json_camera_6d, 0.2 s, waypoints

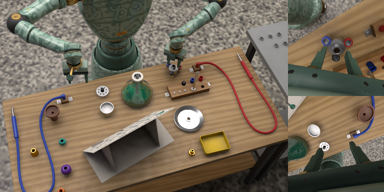R -311 -74 1787, -3 55 83, -100 6 -8, 68. L 163 -180 2083, -2 54 84, 91 36 -21, 48. Base. Camera 1719, 3 -55 -84
{"right": {"position": [-0.311, -0.074, 1.787], "rotation": [0.093, 0.832, -0.547, -0.995, 0.060, -0.077], "gripper": 0.068}, "left": {"position": [0.163, -0.180, 2.083], "rotation": [0.414, -0.760, 0.502, 0.910, 0.358, -0.209], "gripper": 0.048}, "base": [0.000, 0.000, 0.000]}

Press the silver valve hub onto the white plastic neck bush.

{"right": {"position": [-0.311, -0.074, 1.787], "rotation": [0.100, 0.831, -0.547, -0.994, 0.063, -0.087], "gripper": 0.068}, "left": {"position": [0.164, -0.165, 2.101], "rotation": [0.408, -0.763, 0.502, 0.913, 0.355, -0.203], "gripper": 0.048}, "base": [0.000, 0.000, 0.000]}
